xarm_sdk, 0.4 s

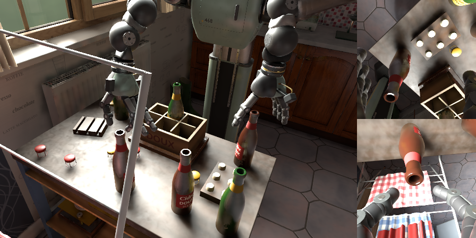R 769 -37 266, 29 6 -96, -2 100 5, 46, tips 0 -33 145, 23 101 131, 0 31 146, -23 101 131. L 541 300 277, 1 0 -100, 72 -70 1, 126, tips 0 76 145, 23 -74 147, 0 -74 147, -23 -74 147. Base. Camera 1217 378 702, -73 -37 -57, -48 87 5
right.set_servo_cartesian([768.7, -37.0, 266.1, 176.8, 16.9, -179.6])
right.set_gripper_position(312)
right.move_thumb(0.0, -33.1, 144.5)
right.move_index(23.0, 100.6, 131.0)
right.move_middle(0.0, 30.8, 146.3)
right.move_ring(-23.0, 101.0, 130.6)
left.set_servo_cartesian([541.1, 300.1, 276.7, 179.5, -0.1, 45.7])
left.set_gripper_position(850)
left.move_thumb(0.0, 75.7, 144.9)
left.move_index(23.0, -74.0, 146.6)
left.move_middle(0.0, -74.0, 146.6)
left.move_ring(-23.0, -74.0, 146.6)
base.move(0.0, 0.0, 0.0)

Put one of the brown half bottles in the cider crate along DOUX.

right.set_servo_cartesian([767.6, -38.0, 243.1, 177.2, 17.2, -179.4])
right.set_gripper_position(196)
right.move_thumb(0.0, -22.7, 144.5)
right.move_index(23.0, 102.6, 129.0)
right.move_middle(0.0, 20.5, 146.3)
right.move_ring(-23.0, 103.3, 128.4)
left.set_servo_cartesian([541.3, 300.3, 276.3, 179.6, -0.1, 45.8])
base.move(0.1, -0.2, 0.0)
